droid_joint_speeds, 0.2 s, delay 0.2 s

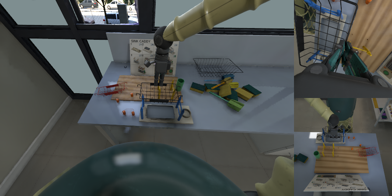R joints 143 16 47 116 -41 -58 -35, 577 19 192, -8 0 -100, 99 11 -8, 4. Torso joints 481. Camera 127 12 575, 64 11 -76, 16 -99 0

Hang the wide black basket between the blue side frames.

[-0.13, -0.10, -0.16, 0.14, -0.18, 0.33, 0.10, 1.00, 0.002]
